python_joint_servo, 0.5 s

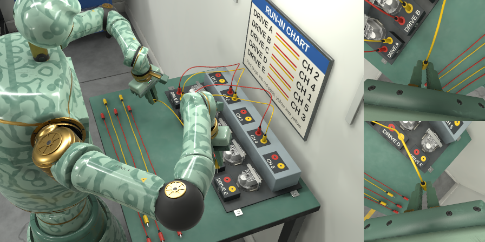R joints 119 57 -107 125 114 -100 -137, 455 -257 210, 26 -10 -96, 79 -55 27, 11. L joints 82 41 -85 132 103 -118 -115, 397 147 117, 23 4 -97, -87 -45 -23, 11. Torso joints 300. Base. Camera 124 -855 1052, 25 66 -71, 94 -35 0
right.servo_j([2.071, 0.995, -1.863, 2.189, 1.983, -1.752, -2.388])
right.gripper.move(0.011)
left.servo_j([1.427, 0.721, -1.481, 2.303, 1.797, -2.068, -2.002])
left.gripper.move(0.011)
torso.move(0.300)
base.move(0.000, 0.000, 0.000)

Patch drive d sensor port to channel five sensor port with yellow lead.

right.servo_j([1.951, 1.086, -1.709, 2.051, 1.680, -1.386, -2.340])
right.gripper.move(0.000)
left.servo_j([1.295, 0.481, -1.409, 2.225, 1.334, -1.875, -1.727])
left.gripper.move(0.000)
